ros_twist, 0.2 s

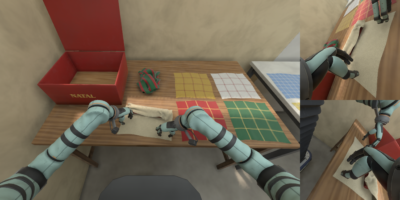R 360 -73 828, 0 2 -100, 20 98 2, 32, tips 13 17 105, 18 62 106, 3 62 105. L 431 119 845, 0 1 -100, -77 63 0, 32, tips 13 -17 105, 18 -62 106, 4 -62 105. Base. Head 0 46. Camera 120 0 1397, 63 0 -78, 0 -100 0

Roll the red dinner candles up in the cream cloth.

right_twist: {linear: {x: 0.000, y: 0.000, z: 0.000}, angular: {x: 0.00, y: 0.00, z: -0.02}}
right_gripper: {position: 0.033}
right_thumb: {thumb_x: 0.000, thumb_y: 0.000, thumb_z: 0.000}
right_index: {index_x: 0.000, index_y: 0.000, index_z: 0.000}
right_middle: {middle_x: 0.000, middle_y: 0.000, middle_z: 0.000}
left_twist: {linear: {x: -0.030, y: 0.018, z: 0.000}, angular: {x: 0.00, y: -0.02, z: -0.59}}
left_gripper: {position: 0.033}
left_thumb: {thumb_x: 0.000, thumb_y: 0.000, thumb_z: 0.000}
left_index: {index_x: 0.000, index_y: 0.000, index_z: 0.000}
left_middle: {middle_x: 0.000, middle_y: 0.000, middle_z: 0.000}
cmd_vel: {linear: {x: 0.000, y: 0.000}, angular: {z: 0.00}}
head: {pan: 0.00, tilt: 0.00}
